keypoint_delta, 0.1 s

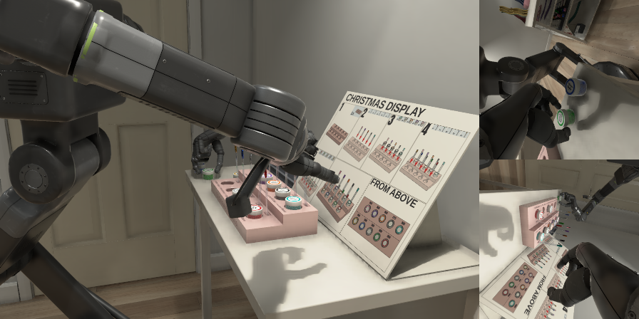R 127 190 613, 77 50 40, -46 -1 89, 25, tips 15 19 125, 15 74 126, 6 44 74, -10 41 66, -21 39 60. L -95 340 1132, 6 85 -52, 99 0 11, 24, tips 15 -20 124, 15 -74 125, 6 -43 74, -10 -40 66, -22 -39 59. Base. Camera 367, 0 26 96, 100 0 0

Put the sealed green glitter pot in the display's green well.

R500500500498500504502500496t500500500m500500499r500500500l501500499 L500500500504500500495500500t500499500i500500500m500500500r500500500l500500500 B500500500
